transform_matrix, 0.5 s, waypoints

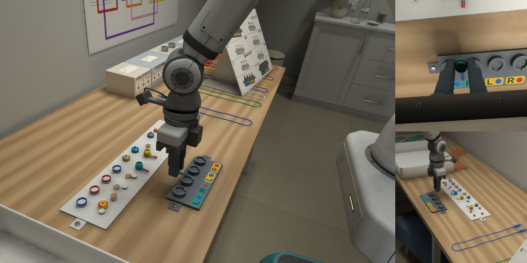R 528 119 58, 1 0 -100, -8 -100 0, 18. Base. Camera 375 597 464, 20 -83 -52, -95 -29 10
matrix: 0.997 -0.080 0.005 0.528 -0.080 -0.997 -0.001 0.119 0.005 0.001 -1.000 0.058; gripper: 0.018
base: 0.000 0.000 0.000

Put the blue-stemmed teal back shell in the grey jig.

matrix: 0.995 -0.095 0.001 0.509 -0.095 -0.995 0.003 0.143 0.001 -0.003 -1.000 0.051; gripper: 0.016
